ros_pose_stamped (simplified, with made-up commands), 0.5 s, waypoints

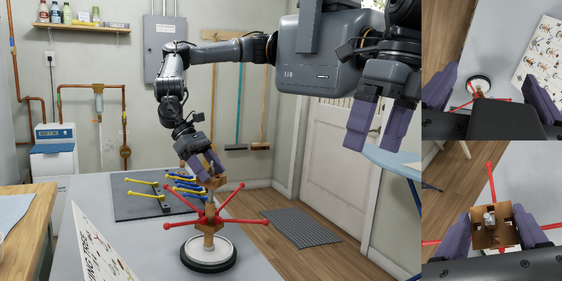R 498 5 256, -17 71 -68, 97 23 -1, 59. L 521 412 434, 12 -10 -99, 98 -15 14, 94. Base. Camera 1037 610 550, -64 -73 -24, -76 65 4
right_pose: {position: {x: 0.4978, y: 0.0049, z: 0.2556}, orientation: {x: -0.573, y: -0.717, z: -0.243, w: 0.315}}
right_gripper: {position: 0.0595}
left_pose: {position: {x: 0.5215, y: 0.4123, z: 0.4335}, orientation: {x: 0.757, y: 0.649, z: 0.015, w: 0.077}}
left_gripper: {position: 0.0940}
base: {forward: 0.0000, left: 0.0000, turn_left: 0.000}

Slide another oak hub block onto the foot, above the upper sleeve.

right_pose: {position: {x: 0.4983, y: 0.0062, z: 0.2007}, orientation: {x: -0.572, y: -0.716, z: -0.245, w: 0.315}}
right_gripper: {position: 0.0495}
left_pose: {position: {x: 0.5214, y: 0.4125, z: 0.4336}, orientation: {x: 0.757, y: 0.649, z: 0.015, w: 0.077}}
